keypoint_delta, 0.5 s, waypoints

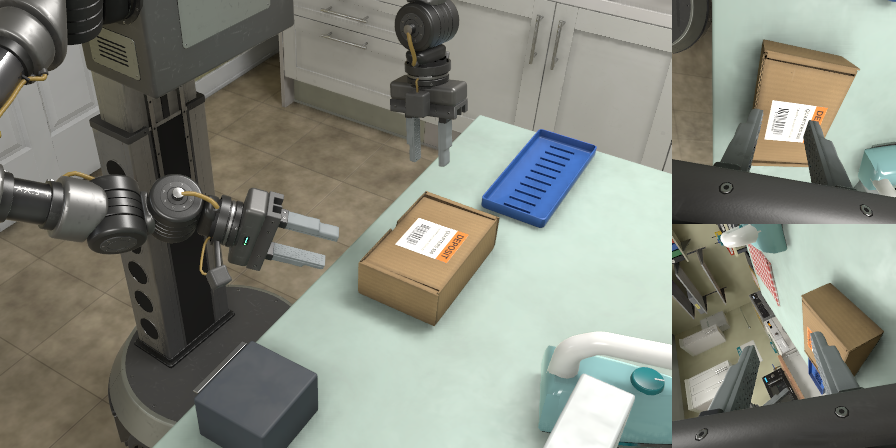R -17 704 829, 95 32 1, -32 94 13, 50. L 150 697 1045, 7 97 -22, 83 -18 -53, 40. Base. Camera 863, 0 62 78, 100 0 0

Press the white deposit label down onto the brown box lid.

R500500500 L509485526506499496491502506 B500500500
